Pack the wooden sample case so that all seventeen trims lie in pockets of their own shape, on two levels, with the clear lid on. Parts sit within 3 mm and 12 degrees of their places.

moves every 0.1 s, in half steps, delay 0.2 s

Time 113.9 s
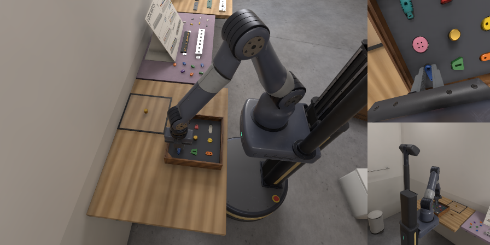C555 R495710360500600500599500487017e539580374

hold
hold
R502500504
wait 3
R502498502500500502510
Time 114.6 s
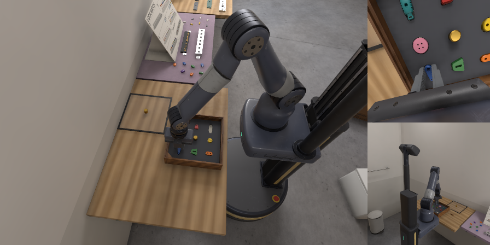C555 R495710360500600500599500488017e539580374

R502496502500500502506
hold
hold
R500498500
R500496500
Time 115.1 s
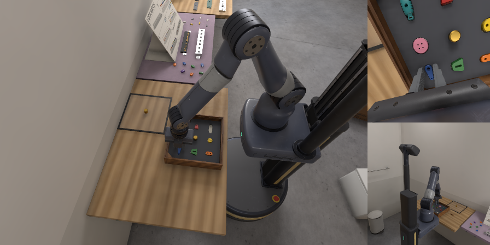C555 R495710360499600500599501488023e539579374

R502484502
R502464506
R506456524
R509462556
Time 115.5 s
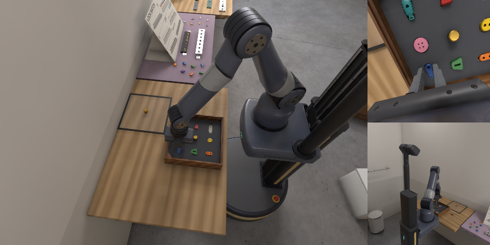C555 R495706361499600500599501488023e541577375

R515476586500500498504
R517490606
R519496616500502500500
R521498618
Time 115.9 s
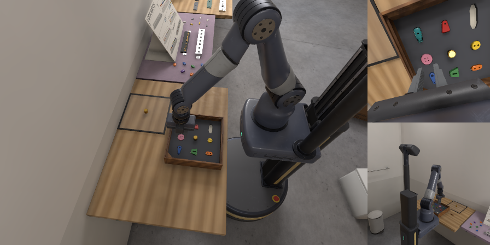C555 R498701377499600500599501488027e546572384

R521500618
R519500620
R519510618
R519530618
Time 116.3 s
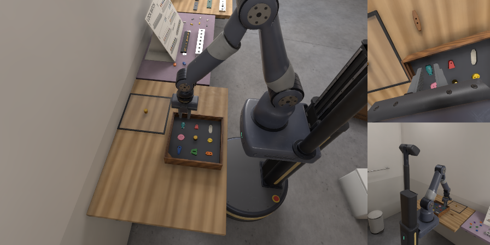C555 R502700403499600499599501487027e548571398

R517546598
R511550564
R506540534
R502520512
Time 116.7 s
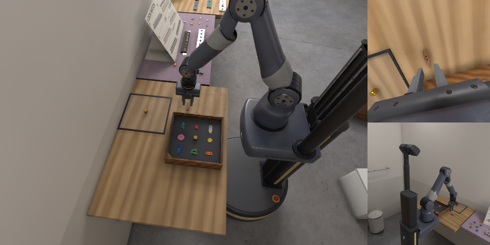C555 R505709423499600499599501487027e544576410

hold
R502500500500502500500
hold
hold
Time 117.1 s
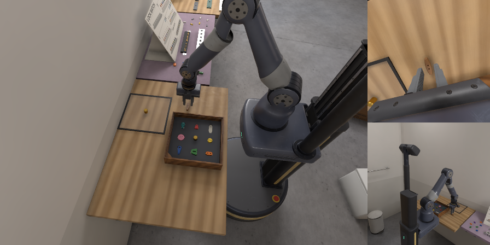C555 R505712425499600500599501486027e542578412

hold
hold
R500500498
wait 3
R500512500
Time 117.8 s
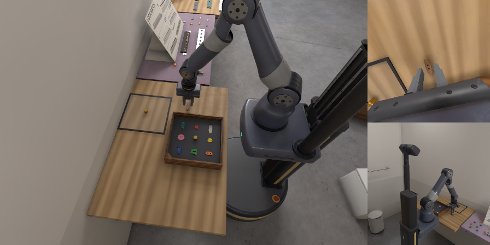C555 R505712425499600500599501486027e542578412

R500524500
R500524500
R502516500500500500483
R502508500
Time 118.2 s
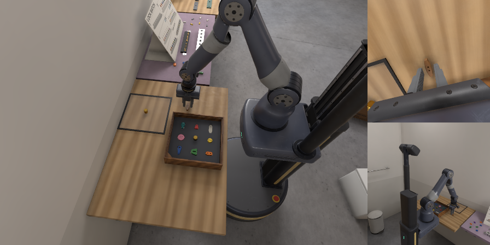C555 R505716425499600500599501486027e539580413

hold
hold
R502496500
R502478498500500500495
